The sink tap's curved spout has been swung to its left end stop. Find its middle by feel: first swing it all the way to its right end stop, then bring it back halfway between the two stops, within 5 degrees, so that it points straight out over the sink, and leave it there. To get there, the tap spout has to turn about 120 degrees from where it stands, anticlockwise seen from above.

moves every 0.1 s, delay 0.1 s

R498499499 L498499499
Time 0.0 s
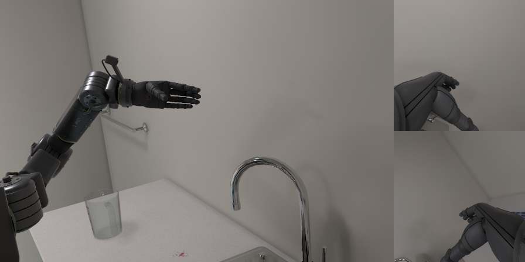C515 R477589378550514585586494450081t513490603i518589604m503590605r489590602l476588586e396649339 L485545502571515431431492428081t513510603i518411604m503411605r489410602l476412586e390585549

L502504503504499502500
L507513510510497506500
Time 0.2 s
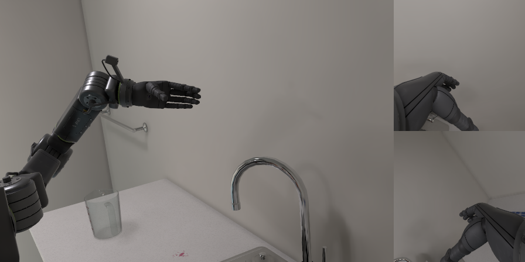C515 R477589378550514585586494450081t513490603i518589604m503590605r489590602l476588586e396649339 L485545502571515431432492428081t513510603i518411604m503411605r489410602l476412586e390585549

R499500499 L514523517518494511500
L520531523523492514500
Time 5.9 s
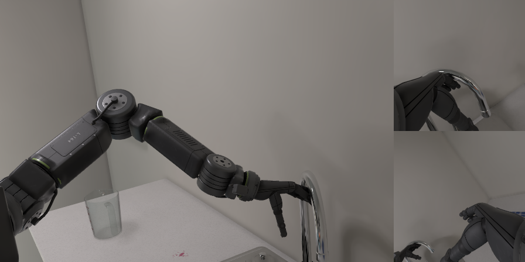C515 R477589379550514585586494450081t513490603i518589604m503590605r489590602l476588586e396649339 L542612474547584473414537466081t513511603i516422606m503411605r489410602l476412586e446556520

L500496498i503492498
L490493498m501498500
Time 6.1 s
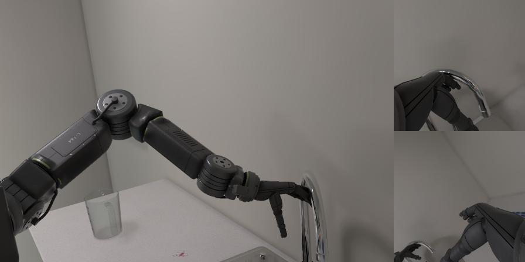C515 R477589379550514585586494450081t513490603i518589604m503590605r489590602l476588586e396649339 L542613474547584473414537466081t513511603i516422606m503411605r489410602l476412586e446556520

L479488496502500501500
L470482486502500500500i504494499m501499500
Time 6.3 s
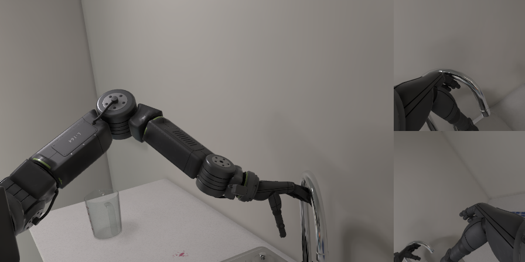C515 R477590378550514585586495450081t513490603i518589604m503590605r489590602l476588586e396649339 L541612474547584473414537466081t513511603i517418605m503410605r489410602l476412586e446556521

L468477476
L481475467i501499500m500501500
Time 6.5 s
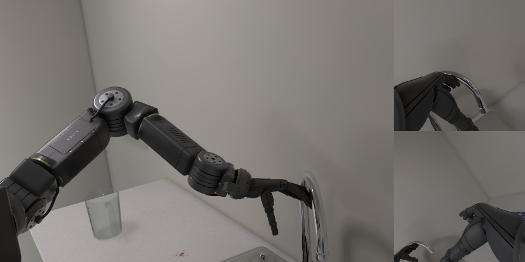C515 R477589378550514585586495450081t513490603i518589604m503590605r489590602l476588586e395649339 L534608470547584474414538466081t513511603i519415605m504409605r489410602l476412586e442553523

L499475463i499498500
R500500499 L519479464i498497499
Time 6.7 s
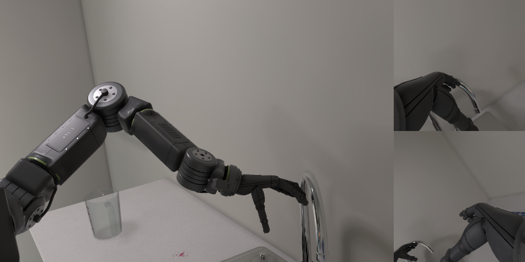C515 R476589378550514585586494450081t513490603i518589604m503590605r489590602l476588586e395649339 L532604466547584474414538466081t513511603i520414605m504410605r489410602l476412586e442551521

L532485469e525492465
L537493480i499498499e526505473
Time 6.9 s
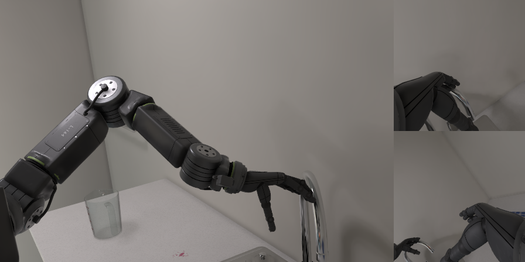C515 R477590378550514585586495450081t513490603i518589604m503590605r489590602l476588586e396649339 L538600458547585475414538467081t513511603i518412604m504410605r489410602l476412586e447546512

R498499500 L536502491e524512479
L529510503i500499500e519515487
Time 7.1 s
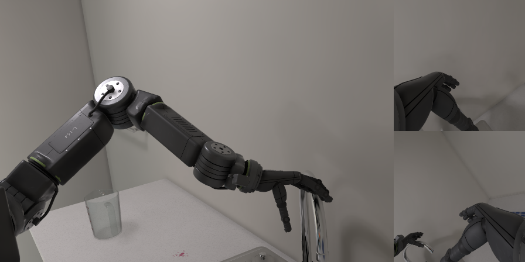C515 R477590378550514585586495450081t513490603i518589604m503590605r489590602l476588586e396649339 L545601455546585475413537467081t513511603i518411604m504410605r489410602l476412586e451548508

L519515511
L501513512501499500500
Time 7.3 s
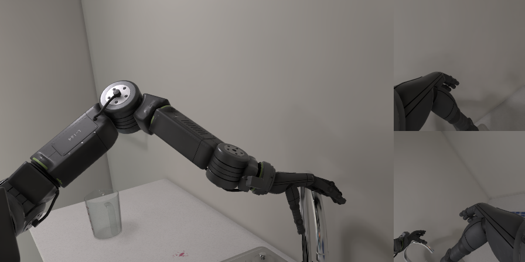C515 R477589378550514585586495450081t513490603i518589604m503590605r489590602l476588586e396649339 L549603457546585475413537467081t513511603i518410604m504410605r489410602l476412586e453550506

L483509508502497500500
L465504506503495501500
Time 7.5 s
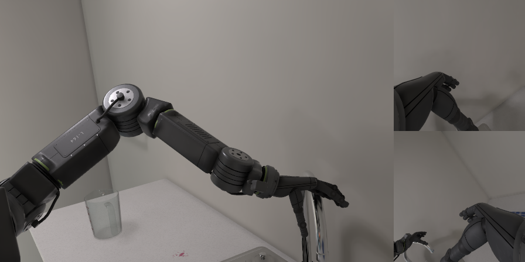C515 R477589378550514585586495450081t513490603i518589604m503590605r489590602l476588586e396649339 L548605458546585476414537466081t513510603i518410604m504410605r489410602l477412585e453551508

L454503509504492502500
L449504516504490503500
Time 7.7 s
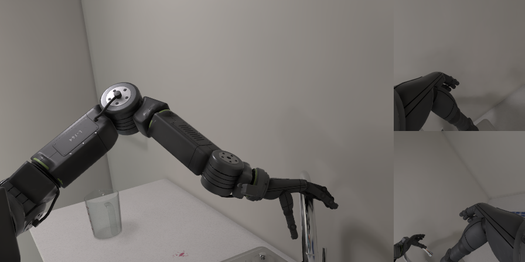C515 R477589378550514585586495450081t513490603i518589604m503590605r489590602l476588586e396649339 L540606460547586480415538464081t513510603i518411604m504410605r490410602l478411585e450550511

L449505523504488503500l498501501
L455506529503487503500l497501501
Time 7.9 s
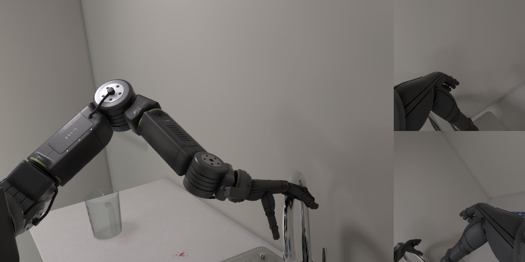C515 R476589378550514585586495450081t513490603i518589604m503590605r489590602l476588586e396649339 L532606464547587485417538459081t513510603i518411604m504410605r490410602l478412585e446548514

L464506531502486503500
L474505528502488503500
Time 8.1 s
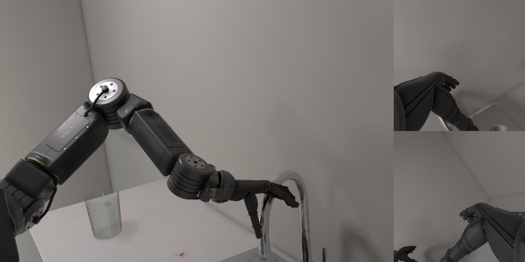C515 R477589378550514585587494450081t513490603i518589604m503590605r489590602l476588586e396649339 L526607468547588489419538455081t513510603i518411604m504410605r490410602l477412586e444548516

L481504523502491502500
L487502517501493501500
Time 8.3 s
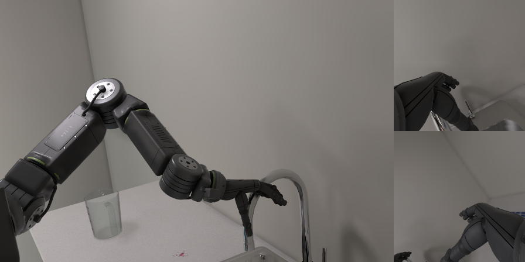C515 R477589378550514585587495450081t513490603i518589604m503590605r489590602l476588586e396649339 L522608474546589494423537449081t513510603i518411604m504410605r490410602l476412586e441548520

L491501513501495501500
Ll499500500
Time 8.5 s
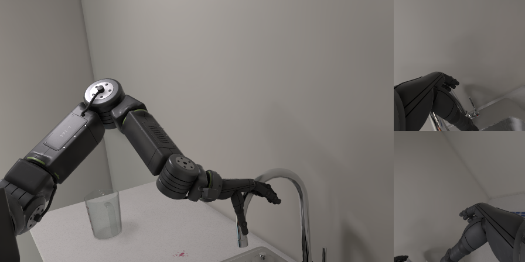C515 R477589378550514585586495450081t513490603i518589604m503590605r489590602l476588586e396649339 L520609477546589496424537446081t513510603i518411604m504410605r490410602l476412586e440549522

L497500504
L498499501500499500500
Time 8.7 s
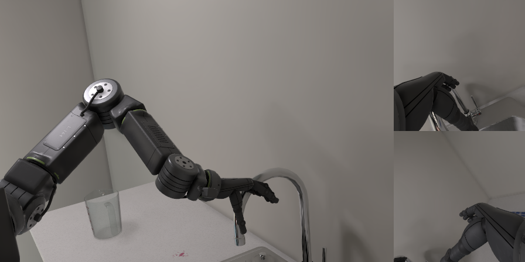C515 R477589378550514585586495450081t513490603i518589604m503590605r489590602l476588586e396649339 L520609478545589497425537446081t513510603i518411604m504410605r490410602l476412586e439549522

hold
hold
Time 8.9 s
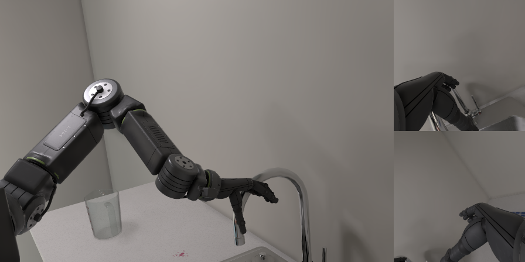C515 R477589378550514585586495450081t513490603i518589604m503590605r489590602l476588586e396649339 L520609478545589497425537445081t513510603i518411604m504410605r490410602l476413586e439549522

L496492493
L492483487l500499499
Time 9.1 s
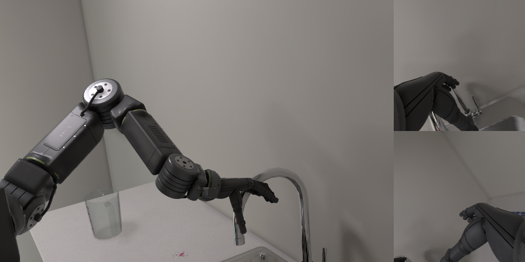C515 R477589378550514585586495450081t513490603i518589604m503590605r489590602l476588586e396649339 L520609478545589498425537445081t513510603i518411604m504410605r490410602l476413586e439549522

L485471482
L479462480l501499499e486471486
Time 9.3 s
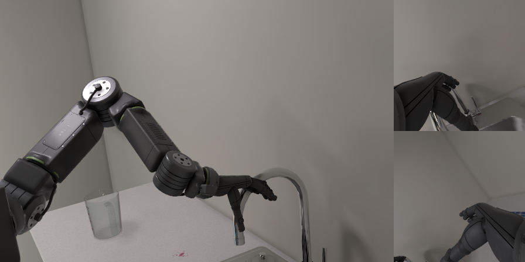C515 R477589379550514585586495450081t513490603i518589604m503590605r489590602l476588586e396649339 L519606476546589497425537445081t513510603i518411604m504410605r490410602l476413586e439547521

L475456480e478465484
L473454481e475467486
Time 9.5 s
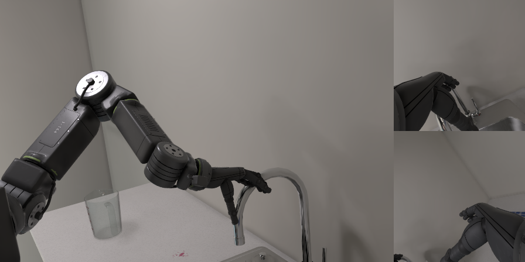C515 R477589378550514585586495450081t513490603i518589604m503590605r489590602l476588586e396649339 L514597471546589497425537445081t513510603i518411604m504410605r490410602l477414587e435540518

L473455482
L475459484
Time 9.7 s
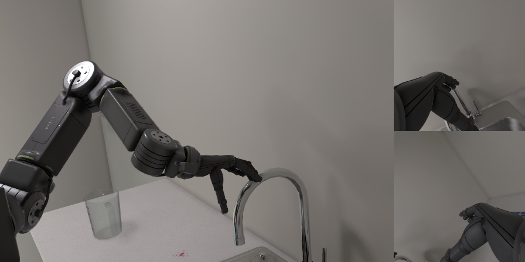C515 R477589378550514585586494450081t513490603i518589604m503590605r489590602l476588586e396649339 L510590469546589497425537445081t513510603i518411604m504410605r490410602l477415587e432537517

L480467487
L486475490
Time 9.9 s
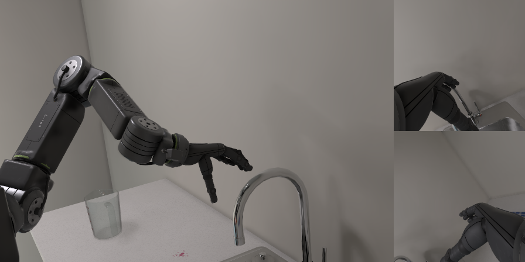C515 R477589378550514585586495450081t513490603i518589604m503590605r489590602l476588586e396649339 L506583467546589497425537445081t513510603i518411604m504410605r490410602l477415587e428533516

L491485494
hold
